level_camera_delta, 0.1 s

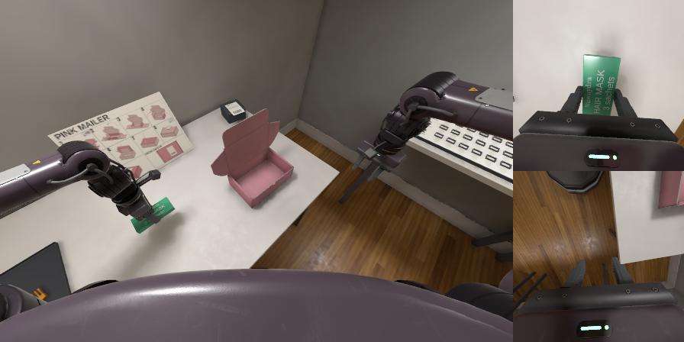R 369 480 340, 0 100 0, -61 0 80, 50. L -364 570 226, 0 100 0, 68 0 -73, 57. Base. Head 0 54. Camera 689, 0 81 58, 100 0 0

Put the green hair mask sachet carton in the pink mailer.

R500500500 L561497527500501500497 B500500500
